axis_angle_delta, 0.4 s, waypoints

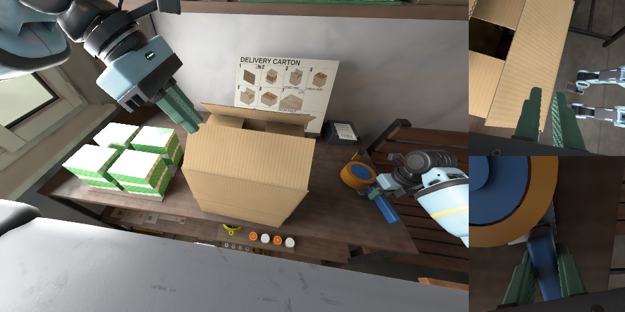R 499 -482 32, -1 0 -100, 17 -99 0, 22. L 372 118 408, -1 -53 -85, -100 1 0, 14. Base. Head 9 50. Camera 161 11 584, 63 10 -77, 15 -99 0

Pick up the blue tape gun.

right position: -0.7 0.4 10.0; rotation: -0.14 -0.69 0.71 10.6; gripper: 0.0
left position: 0.0 0.0 0.1
